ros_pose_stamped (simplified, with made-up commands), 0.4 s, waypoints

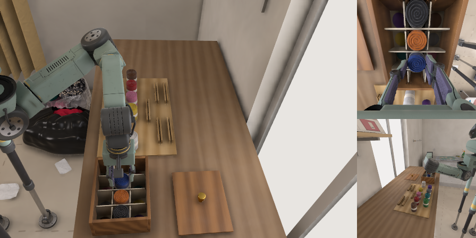R 574 -163 98, 0 0 -100, -100 0 0, 43. Base. Camera 627 -675 887, 13 68 -72, 99 -10 8
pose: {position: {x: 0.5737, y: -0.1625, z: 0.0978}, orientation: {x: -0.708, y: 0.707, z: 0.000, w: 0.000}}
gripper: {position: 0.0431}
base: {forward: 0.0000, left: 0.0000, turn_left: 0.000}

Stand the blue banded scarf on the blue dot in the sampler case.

pose: {position: {x: 0.5731, y: -0.1628, z: 0.0880}, orientation: {x: -0.709, y: 0.705, z: -0.001, w: 0.002}}
gripper: {position: 0.0532}
base: {forward: -0.0001, left: -0.0001, turn_left: 0.000}
